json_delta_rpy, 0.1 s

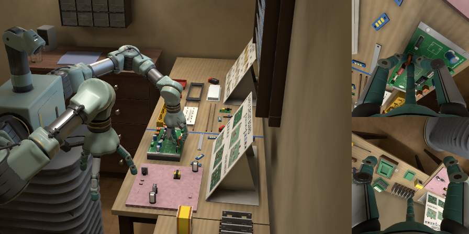R 386 -319 318, 0 0 -100, 0 100 0, 142, tips 0 -82 147, 71 41 147, -71 41 147. L 488 360 44, 9 3 -100, -53 -85 -7, 9, tips 0 12 146, 13 -7 147, -10 -5 145. Base. Camera 708 -1236 984, -12 88 -46, 99 14 0

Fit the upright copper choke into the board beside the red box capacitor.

{"left": {"grip": 0.00}}
